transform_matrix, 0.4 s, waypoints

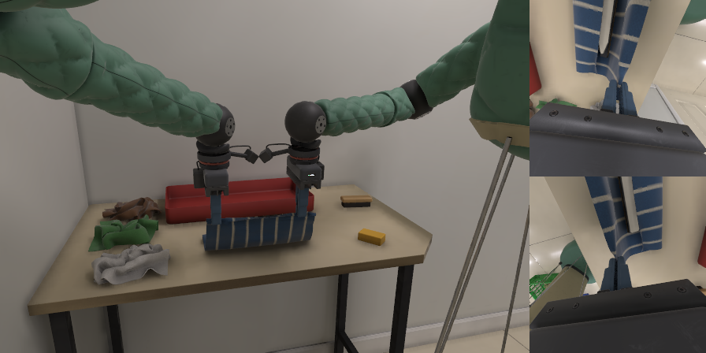R 506 110 101, 5 -3 -100, 88 -47 6, 3. L 599 285 101, 6 -2 -100, -88 47 -6, 7. Base. Camera -55 697 417, 73 -62 -28, -65 -76 0
right matrix: 0.469 0.882 0.052 0.506 0.883 -0.468 -0.029 0.110 -0.002 0.059 -0.998 0.101; gripper: 0.003
left matrix: -0.469 -0.882 0.057 0.599 -0.883 0.468 -0.023 0.285 -0.006 -0.061 -0.998 0.101; gripper: 0.007
base: 0.000 0.000 0.000

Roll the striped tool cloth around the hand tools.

right matrix: 0.465 0.854 0.235 0.463 0.885 -0.448 -0.126 0.132 -0.003 0.266 -0.964 0.065; gripper: 0.000
left matrix: -0.468 -0.851 0.237 0.556 -0.884 0.451 -0.127 0.307 0.001 -0.269 -0.963 0.065; gripper: 0.006
